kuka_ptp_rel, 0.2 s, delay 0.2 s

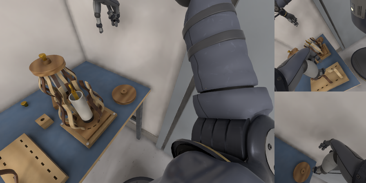R joints 129 26 -120 68 -91 102 -81, 625 -291 383, 0 0 -100, 34 -94 0, 72, tips 15 3 125, 24 90 126, 7 90 125, -10 40 66, -21 39 59. L joints 110 87 -89 137 120 -63 -20, 331 208 264, 3 -9 -100, -33 94 -9, 11, tips 15 -28 125, 15 -66 126, 7 -44 74, -10 -41 66, -21 -39 60. Torso joints 658. Base. Camera 112 -48 569, 54 -42 -73, -62 -79 0

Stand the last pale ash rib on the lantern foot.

R: PTP_REL {A1 0.13, A2 0.04, A3 0.02, A4 0.24, A5 0.03, A6 0.09, A7 0.15}
L: PTP_REL {A1 -2.37, A2 1.45, A3 -1.62, A4 1.00, A5 -2.20, A6 2.61, A7 -1.51}
L: GRIP(11.4)
